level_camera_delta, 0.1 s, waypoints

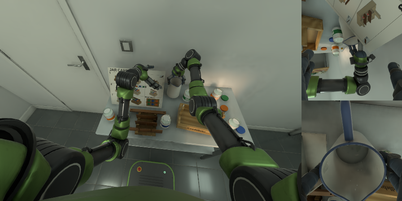R 195 643 611, 0 100 0, 100 0 7, 87, tips 0 -52 145, 12 52 147, -12 53 146. L 26 480 505, 68 63 37, -24 -29 93, 126, tips 0 75 145, 12 -74 147, -12 -74 147. Base. Head 6 55. Camera 788, 0 83 56, 100 0 0

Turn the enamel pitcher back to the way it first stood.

R500505500500500500485t500538494i500467497m500467497 L500500500500500501500 B501499500
